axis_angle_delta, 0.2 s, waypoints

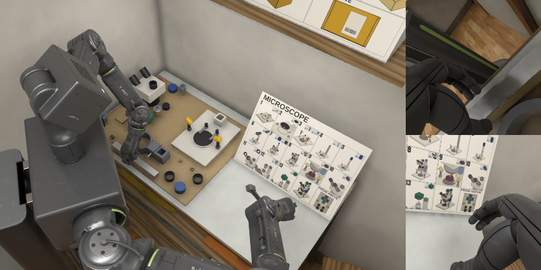R 550 -92 197, 0 31 -95, 100 -1 0, 55, tips 13 6 104, 20 73 105, 5 73 106, -8 34 55, -18 32 50. L 194 369 39, 14 -8 -99, 86 51 8, 35, tips 13 -16 104, 20 -63 105, 6 -64 106, -8 -33 56, -18 -33 50. Base. Camera 149 -554 1278, 21 59 -78, 94 -34 0

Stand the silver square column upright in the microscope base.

right position: 0.1 0.0 0.0; rotation: 0.98 0.15 0.10 0.1; gripper: 5.5; thumb: 0.0 0.0 0.0; index: 0.0 0.0 0.0; middle: 0.0 0.0 0.0; little: 0.0 0.1 -0.1
left position: 0.3 -0.2 -1.7; rotation: 0.56 -0.57 0.60 0.1; thumb: 0.0 0.0 0.0; index: 0.0 0.0 0.0; middle: 0.0 0.1 0.0; ring: 0.0 0.0 -0.1; little: 0.0 0.0 -0.1
base: 0.0 0.0 0.0
